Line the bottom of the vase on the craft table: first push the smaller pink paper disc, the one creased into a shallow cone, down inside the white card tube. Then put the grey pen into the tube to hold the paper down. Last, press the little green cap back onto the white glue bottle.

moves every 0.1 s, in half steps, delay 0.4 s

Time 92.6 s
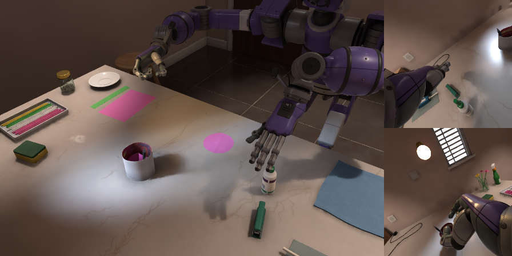C537 R461620480528545415408489463012t517528606i517567608m506544574r490541566e505611596 L545638409500600500563500578030t557397574i526357597m504347602r483359602e636596423

L484540487470500526500t494497500
L486538488470500526500t501500500
L486542488468500526500t499500500e507546499
L488542488468500526500t501500500e499550502
L487546490468500526500t501500500e498556504
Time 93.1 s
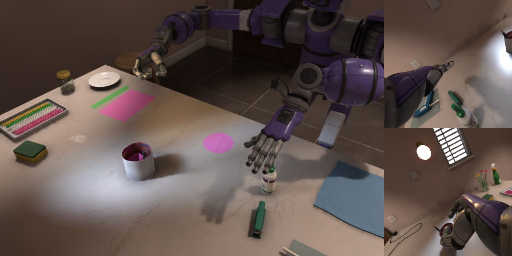C537 R461620480528545415408489463012t517528606i517567608m506544574r490541566e505611596 L542644406486597482561523576030t556397575i526356596m504347602r482355597e639602422

L490542492470500524500
L493538495474500522500
L498530499481500514500t501500500
L500528500490500509500
L500524500
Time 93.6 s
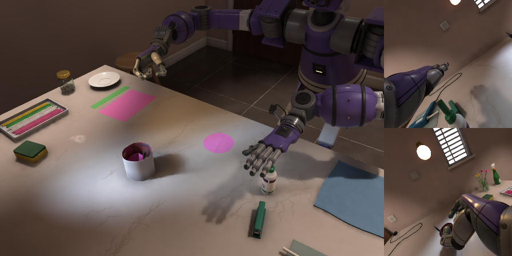C537 R461620480528545415408489463012t517528606i517567608m506544574r490541566e505611596 L537654402466584457553555565029t555396575i526356596m504347602r482355597e640614422

L500522500
L498516499t498499500
L498514499
L500518500e496502500
L500524500t501500500
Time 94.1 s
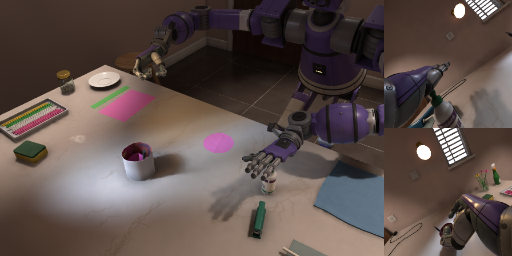C537 R461620480528545415408489463012t517528606i517567608m506544574r490541566e505611596 L536662401457572446545569556030t557397574i526356596m504347602r482355597e640624424

L500528500
L502532501
L502534501t499500500
Lt498499500
hold
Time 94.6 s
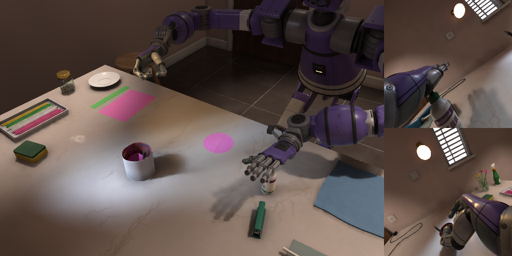C537 R461620480528545415408489463012t517528606i517567608m506544574r490541566e505611596 L536663401456572447545569556030t556396574i526356596m504347602r482355597e639624424

Lt499500500
hold
L501520498
L501494498
L501466498e503482497
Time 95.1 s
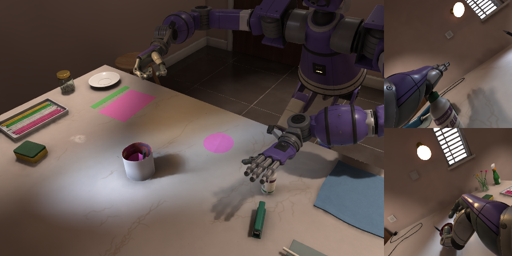C537 R461620481528545415408489463012t517528606i517567608m506544574r490541566e505611596 L536664402457573448546568557030t556396574i526356596m504347602r482355597e639624424

L500438500e505468493
L503422503t500499500e509462493
L511428511e514466493
L520430524e520466493
L537436546e528472494
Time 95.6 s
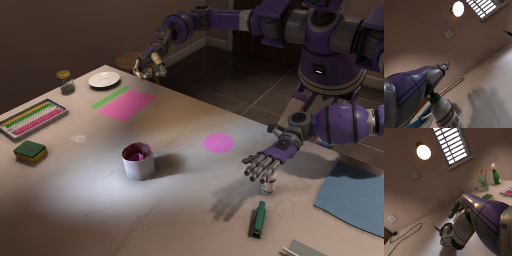C537 R461620480528545416408489463012t517528606i517567608m506544574r490541566e505611596 L536662401457574448547567557030t556397574i526356596m504347602r482355597e640623423

L550436562e532472496
L559438572e532470496
L557448571e525474497
L547456559e519476497
L533468540
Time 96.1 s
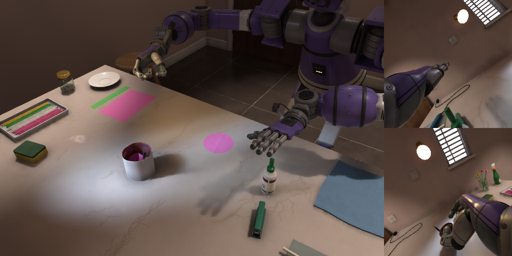C537 R461620480528545415408489463012t517528606i517567608m506544574r490541566e505611596 L540643406457573447546569556030t556396574i526356596m504347602r482355597e644614422

L518486520
hold
hold
hold
L500500500
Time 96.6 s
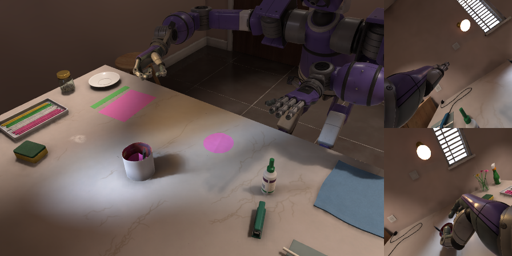C537 R461620480528545416408489463012t517528606i517567608m506544574r490541566e505612596 L553631422456572446545569556029t556396574i526356596m504347602r482355597e650608421

hold
hold
hold
hold
hold
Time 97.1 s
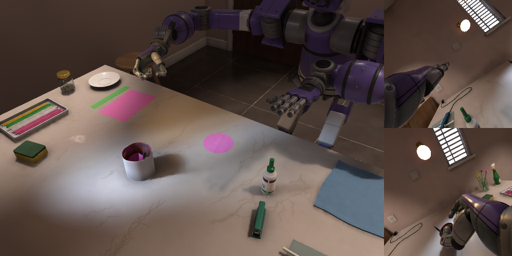C537 R461620480528545415408489463012t517528606i517567608m506544574r490541566e505611596 L553630423457573447546569556029t556396574i526356596m504347602r482355597e650608421

hold
hold
hold
hold
hold
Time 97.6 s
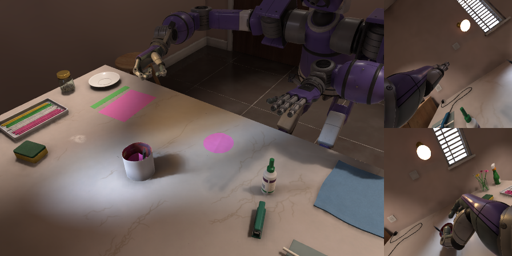C537 R461620480528545415408489463012t517528606i517567608m506544574r490541566e505611596 L553630423457573447546569556029t556396574i526356596m504347602r482355597e650608421

done
